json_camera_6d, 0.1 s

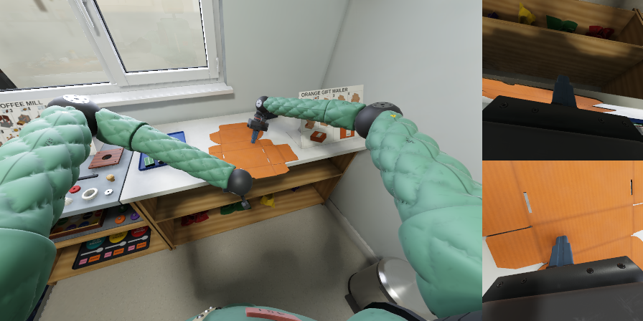R 70 -113 937, -25 90 37, -92 -10 -38, 0. L -30 117 731, -12 22 97, -98 14 -15, 0. Base. Camera 1352, 0 -73 -68
{"right": {"position": [0.070, -0.113, 0.937], "rotation": [0.306, 0.432, -0.848, -0.919, -0.100, -0.382], "gripper": 0.000}, "left": {"position": [-0.030, 0.117, 0.731], "rotation": [0.167, 0.966, -0.199, -0.979, 0.139, -0.150], "gripper": 0.000}, "base": [0.000, 0.000, 0.000]}

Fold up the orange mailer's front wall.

{"right": {"position": [0.070, -0.109, 0.941], "rotation": [0.304, 0.434, -0.848, -0.919, -0.100, -0.381], "gripper": 0.000}, "left": {"position": [-0.032, 0.109, 0.736], "rotation": [0.167, 0.966, -0.200, -0.979, 0.138, -0.151], "gripper": 0.000}, "base": [0.000, 0.000, 0.000]}
